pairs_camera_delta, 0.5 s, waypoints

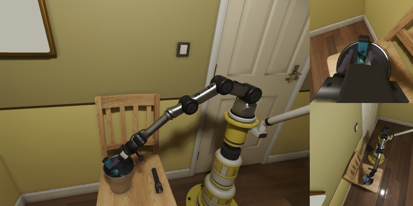R -232 334 878, -66 64 39, 22 -34 92, 47. Camera 1320, 3 -90 -44

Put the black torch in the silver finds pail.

position x=+51 y=-78 z=-31 rotation rx=-10.7 ry=+8.2 rz=-3.6
